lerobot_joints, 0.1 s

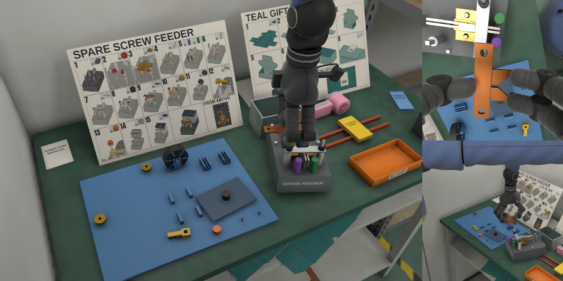R joints 92 58 -113 122 -71 -12 12, 583 -337 193, 1 0 -100, -78 63 0, 34, tips 0 -30 159, 15 27 160, -15 27 160. Torso joints 898. Base. Camera 268 198 734, 52 -51 -69, -69 -72 0
{"j1.pos": 91.6, "j2.pos": 57.8, "j3.pos": -113.4, "j4.pos": 122.5, "j5.pos": -70.7, "j6.pos": -11.5, "j7.pos": 11.8, "grip.pos": 22, "thumb_x.pos": 0.0, "thumb_y.pos": -29.6, "thumb_z.pos": 158.5, "index_x.pos": 15.2, "index_y.pos": 27.0, "index_z.pos": 159.6, "middle_x.pos": -15.2, "middle_y.pos": 26.9, "middle_z.pos": 159.7, "t1.pos": 897.9, "forward.pos": 0.0, "left.pos": 0.0, "turn_left.pos": 0.0}

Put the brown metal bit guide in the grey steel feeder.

{"j1.pos": 90.5, "j2.pos": 62.2, "j3.pos": -113.7, "j4.pos": 123.2, "j5.pos": -70.5, "j6.pos": -12.6, "j7.pos": 11.0, "grip.pos": 13, "thumb_x.pos": 0.0, "thumb_y.pos": -26.5, "thumb_z.pos": 157.3, "index_x.pos": 15.2, "index_y.pos": 25.1, "index_z.pos": 158.9, "middle_x.pos": -15.2, "middle_y.pos": 24.7, "middle_z.pos": 159.0, "t1.pos": 900.1, "forward.pos": 0.1, "left.pos": 0.0, "turn_left.pos": 0.0}
